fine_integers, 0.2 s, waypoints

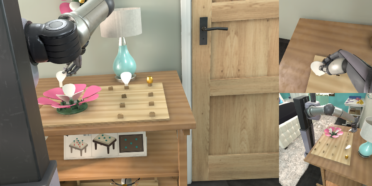R 616 -38 901, -35 70 -62, 70 -24 -67, 0, tips 13 35 105, 18 47 106, 3 45 105, -10 40 103. Base. Camera -649 -340 1237, 94 -3 -35, -6 -100 -7
61585,-3787,90104,-19553,-10854,-460,0,1335,3480,10465,1750,4714,10552,276,4540,10516,-1032,4015,10250,0,0,0

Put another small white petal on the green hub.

58065,-2674,93060,-18012,-13372,837,0,1364,4461,10114,1702,4101,10334,305,4252,10376,-995,3876,10189,-31,-18,-1
